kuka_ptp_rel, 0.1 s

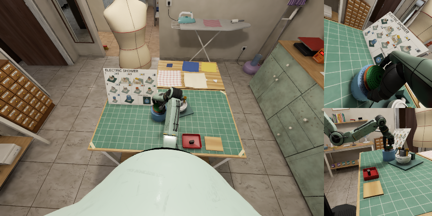R joints 5 20 91 27 -86 -45, 658 52 980, -1 0 -100, 72 70 -1, 56, tips 20 5 149, 20 107 150, 8 53 83, -13 49 74. Torso joints 780. Camera 103 3 1750, 58 3 -81, 5 -100 0

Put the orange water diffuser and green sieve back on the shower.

GRIP(40.7)
SET_middle({middle_x 0.0, middle_y 0.0, middle_z -1.5})
SET_ring({ring_x 0.0, ring_y 0.7, ring_z -1.7})
